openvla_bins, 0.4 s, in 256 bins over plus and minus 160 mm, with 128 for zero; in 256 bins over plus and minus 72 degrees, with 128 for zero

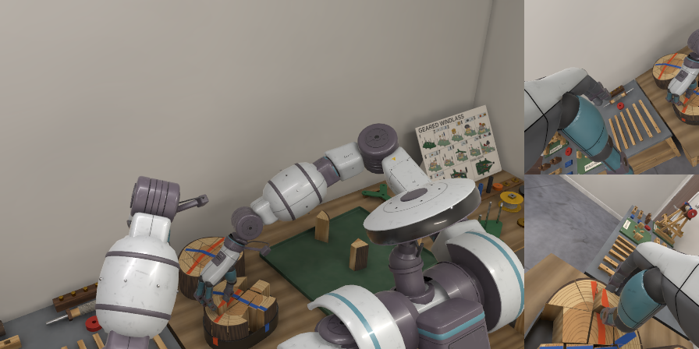R -129 374 1762, -1 87 50, -82 28 -50, 26, tips 22 33 153, 30 79 155, 6 81 154. L -245 182 1353, 1 86 51, 52 43 -74, 119, tips 21 14 152, 30 -130 154, 6 -130 154. Base. Camera 1368, -1 -86 -52

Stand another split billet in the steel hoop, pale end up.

128 134 131 128 128 128 25 128 128 128 128 128 128 128 128 128 128 128 128 128 128 128 255 128 128 128 128 128 128 128 128 128 128 128 128
